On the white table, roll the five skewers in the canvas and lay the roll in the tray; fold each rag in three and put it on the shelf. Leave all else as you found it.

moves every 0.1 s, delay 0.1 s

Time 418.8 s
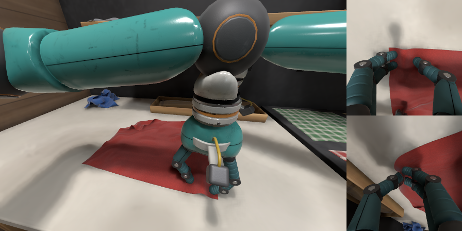C528 R527551330487595528444516419000t500491646i512504647m488504647e593496267 L517555287501600500403501524027t500525646i512480646m488481646e442502294 E510528

Lt500495500i500504500m500505500
Lt500495500i500504501
Lt500494499i500504500m500504500
Li500504500m500505500
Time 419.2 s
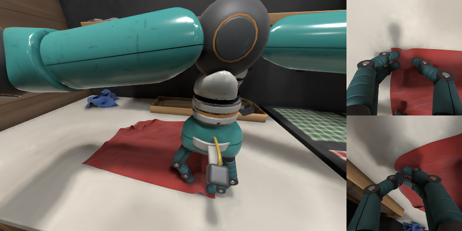C528 R527551330487595528444516419000t500491646i512504647m488504647e593496267 L517555287501600500403501524020t500522646i512485646m488486646e442502294 E510528

Lt500494500i500505500
Lm500504500
Lt500496500i500504500m500504500
Lt500495500i500504500m500504500
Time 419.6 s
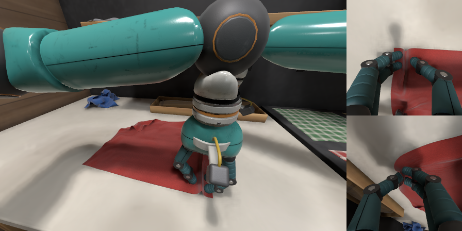C528 R527551330487595528444517419000t500491646i512504647m488504647e593496267 L517555287501600500403501524013t500519646i512490646m488490646e442502294 E510528

Lt500495500i500504500m500504500
Lt500495500i500504501m500504501
Lt500494499i500504500m500504500
Lt500494499i500505500m500505500
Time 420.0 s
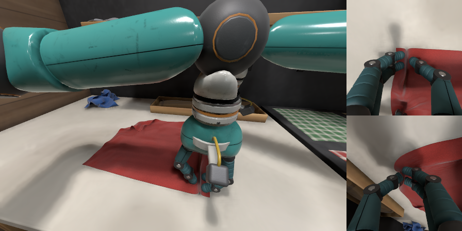C528 R527551330487595528444517419000t500491646i512504647m488504647e593496267 L517555287501600500403501524005t500516646i512494646m488495647e442502294 E510528

Lt500494500i500505500m500505500
hold
Lt500495500i500503500
Lt500494497i500504498m500505498
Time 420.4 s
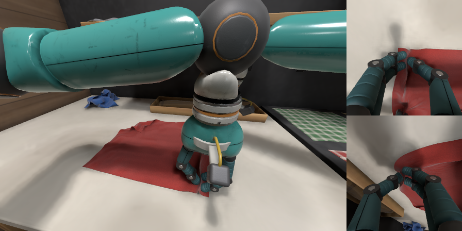C528 R527551330487595528444516419000t500491646i512504647m488504647e593496267 L517555287502600500403502524000t500514646i512498647m488498647e442502294 E510528

Lt500484492i500512494m500513494
Lt500475487i500519490m500519490
Lt500473486i500520489m500521489
Lm500520489
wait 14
R501496500499503501500 L499501500
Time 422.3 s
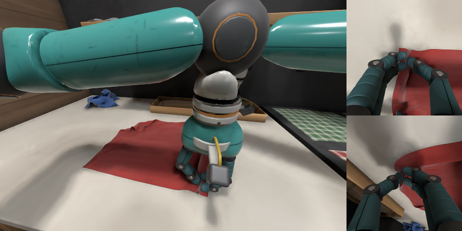C528 R527551330487595528444516419000t500491646i512504647m488504647e593496267 L517555287502600500403502524000t500513646i512498646m488499647e442502294 E510528

R502491500498506501500 L498495499500501501500
R503485499497510502500 L498485498500502501500
R503481498496514503500 L498477498500503501500
R504480497496515504500 L497477498500505501500
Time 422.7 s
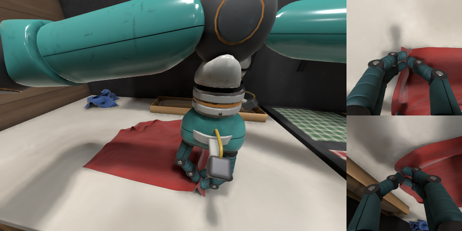C528 R528544329488596526430510429000t500491646i512504647m488504647e594493267 L516548286500600500404500528000t500513646i512498646m488499647e442499295 E510528

R505482495496515504500 L496481499500507500500
R506484494497516504500 L495483499501508500500
R506485495497516504500 L494484499501508500500
R507486494497516504500 L494485499501508500500e494481507
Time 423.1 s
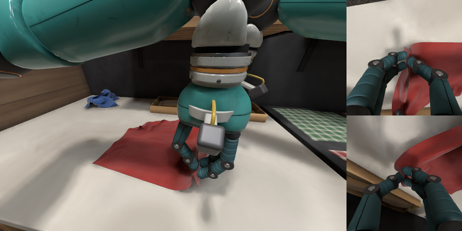C528 R531536327488596524415502448000t500491646i512504647m488504647e596491267 L514540286501600502408500539000t500513646i512498646m488499647e441494297 E510528

R507486494498516503500 L494485499500508500500e494475508
R507486494498515503500 L494485499500508500500e494480506
R506485495498515504500 L494485499500508500500
R506486494497516504500 L494486499500508500500
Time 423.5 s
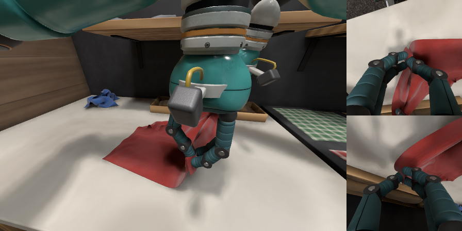C528 R533530324488596524406497466000t500491646i512504647m488504647e598490266 L512534286501600502413500549000t500512645i512498646m488500646e438485300 E510528

R506485494497516504500 L494485499501508500500
R506485494497516504500 L494485500501509500500
R506485494497515504500 L495485501501509499500
R506485495496515504500 L496485503502508499500
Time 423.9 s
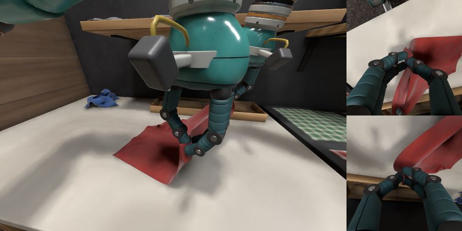C528 R536523322488597523401490490000t500492646i512504647m488503647e600488265 L509528286502600503420500560000t500512645i512499646m488500646e435481300 E510528

R506485495496516503500 L496485504502509499500
R506485494496515503500 L496485505502509499500
R505485494495515503500 L496485505502509499500t500475486
R505485495495515503500e505487500 L496485505502510499500
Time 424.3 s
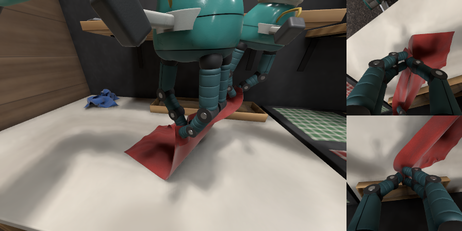C528 R539517319488597519402485515000t500492646i512504647m488503647e601486265 L507521288505600506429499570000t500512645i512499646m488500646e433477301 E510528

R505485495495516503500e508481499 L495485505502510499500
R506485494496516503500e507484498 L496485505503509499500
R506485494496515504500e507485498 L496485505503509498500
R506485494495515504500e508483497 L496485505502509498500
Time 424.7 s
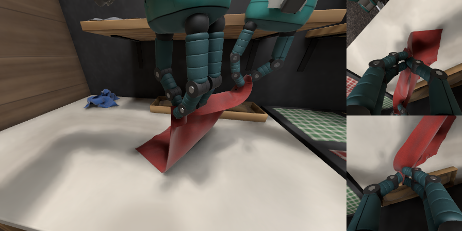C528 R541509316487598515411482541000t500492645i512504647m488503647e605478264 L505513290509599509441498581000t500511645i512499646m488500646e429473301 E510528

R506485495495515503500e506485498 L496485505502509499500
R506485495495515503500e506484497 L496484505503509499500
R506485494495515503500e507483496 L496485505502510499500
R505484495496516504500m500480489e506485496 L496484506502510499500
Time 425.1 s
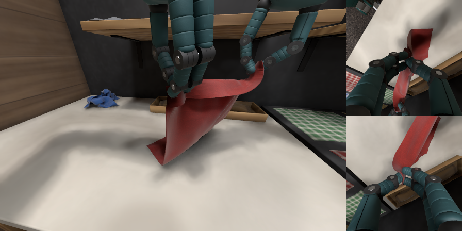C528 R544503314486598511422482560000t500492645i512504647m488503647e607471263 L504507292512599511452496588000t500511645i512499646m488500646e426469300 E510528

R505485495496516504500 L497485507502509499500
R505485496496515504500 L498485509503509499500
R505483497497515504500 L498484511503509498500
R504484498498515505500 L499484512503510498500
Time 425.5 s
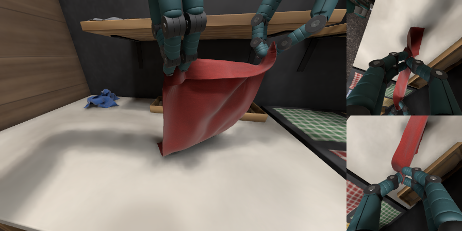C528 R546495312481598510442481579000t500492645i512504647m488503647e609467262 L503499297516598513467493594000t500511645i512499646m488500646e423466300 E510528

R503484498498515505500 L499484512504510498500
R504484498498516505500 L500483513504509498500
R504484498498516504500 L500483513503509499500
R504484498498515505500 L500484512503510499500
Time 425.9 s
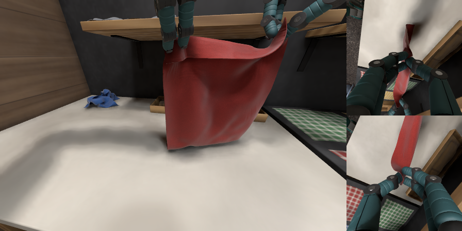C528 R547489311478597512461480590000t500492645i512504647m488503647e611465260 L503493302520597515479489597000t500511645i512499646m488500646e421463299 E510528

R504483499498515505500 L499484513504510498500
R504483498498515505500 L499484513504509498500
R503484498498516504500 L500484513503509498500
R503485498498516504500 L501484514503510498500
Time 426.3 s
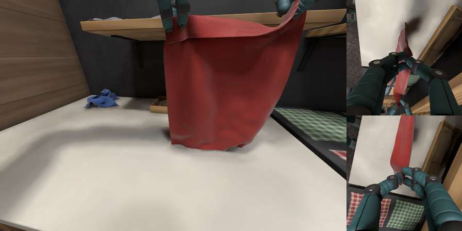C528 R549481311474595515485481597000t500492645i512504647m488503647e613462258 L503486308525595517493485599000t500511645i512499646m488499646e419460299 E510528

R503486498499515505500 L500485516503511498500
R502486498501515504500 L501486518503512498500
R501488499502515503500 L501488518503513498500
R501491499502512502500 L501492515503511498500
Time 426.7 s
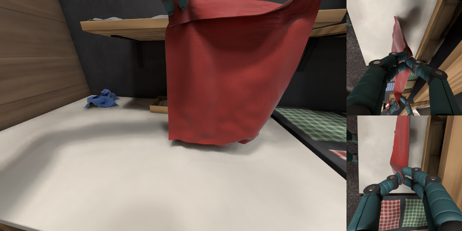C528 R550475310472594522509480597000t500492645i512504647m488503647e615459256 L503479315531594515511481598000t500511645i512500646m488499646e419459298 E510528

R500495499501508502500 L501495511502507498500
R500497500
R500499500500501500500 L500499501
L500500500
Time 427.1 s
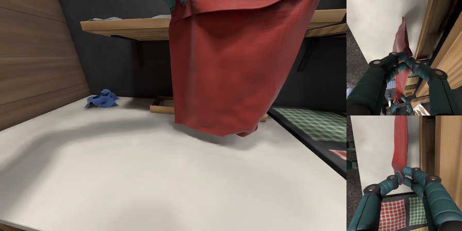C528 R550474310473593525517479596000t500492645i512504647m488502647e616458255 L504478318534593515516479596000t500511645i512500646m488500646e419459298 E510528

L500500500500500500500
hold
L500500500 E495498
E476490
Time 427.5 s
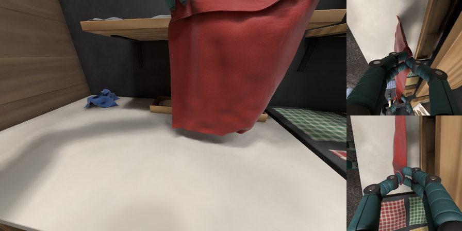C528 R550474310473593525517479596000t500492645i512504647m488502647e616458255 L504478318534593515516479596000t500511645i512500646m488500646e419459298 E509528

E452481
E439476
E449480
hold
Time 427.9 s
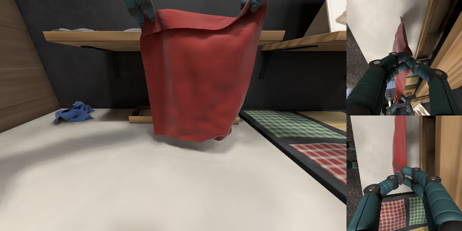C525 R534478314469593520502479598000t500492645i512504647m488502647e608462270 L487482315531593520501479598000t500511645i512500646m488500646e407464283 E498523

hold
hold
hold
hold
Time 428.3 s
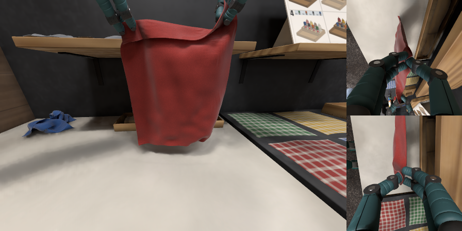C522 R524478318467593517491479597000t500492645i512504647m488502647e602463282 L477482314529593523491479597000t500511645i512500646m488500646e401464273 E495522

hold
hold
hold
hold
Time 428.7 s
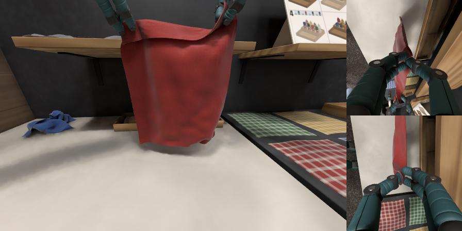C522 R524478318467593517491479597000t500492645i512504647m488502647e602463282 L477482314529593523491479597000t500511645i512500646m488500646e401464273 E495522

hold
hold
hold
hold
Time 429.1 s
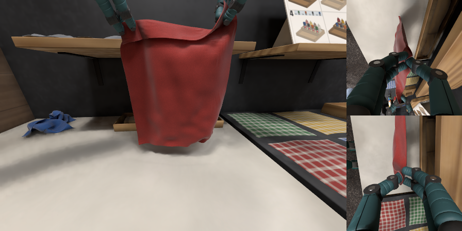C522 R524478318467593517491479597000t500492645i512504647m488502647e602463282 L477482314529593523491479597000t500511645i512500646m488499646e401464273 E495522

hold
hold
hold
hold
R500502501 L500503500
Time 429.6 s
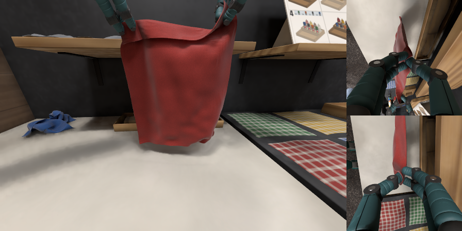C522 R524478318467593517491479597000t500492645i512504647m488502647e602463282 L477482314529593523491479597000t500511645i512500646m488500646e401464273 E495522

R500506501 L500507501
R500510501 L500512502
R500512502 L500515502
R500514501 L500516500
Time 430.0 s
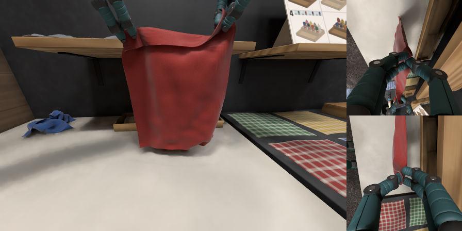C522 R524483319467593517491479597000t500492645i512504647m488502647e603465282 L477488314529593523491479597000t500511645i512500646m488500646e400467273 E495522

R500515498499500500500 L500516498499500500500
R501514495 L500515495
R501514492498500500500 L500515492498500500500
R501513490497500500500 L501514490497501500500
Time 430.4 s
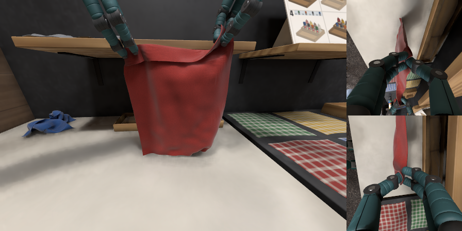C522 R524489316467593515491481598000t500492645i512504647m488503647e605468281 L477495312529593521491481598000t500511645i512500646m488500646e398471272 E495522

R501513489497500500500 L501514490497501500500
R501513489497500500500 L501513489497500500500
R501512488497500499500 L501512488
R501512488497500499500 L502512488497500499500
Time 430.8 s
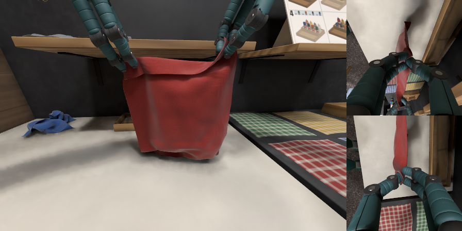C522 R525494312468594511491485598000t500492645i512504647m488503647e607471280 L478500307529594517491485598000t500511645i512500646m488500646e397474271 E495522

R501512488497500500500 L501512488497500499500
R501513488497500500500 L501512488497500500500
R501512488498500500500 L501511488497500500500
R501512488497500500500 L502512487497500500500
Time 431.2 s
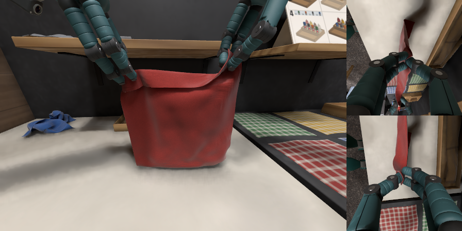C522 R525500306468594507491489599000t500492645i512504647m488503647e609474278 L478506301530595513491490599000t500511645i512500646m488500646e396477270 E495522

R501512489497500500500 L501513488497500500500
R501512488497500499500 L501512488497501499500
R502512488497500499500 L501512488497500499500
R501512488496500500500 L501512488497500500500
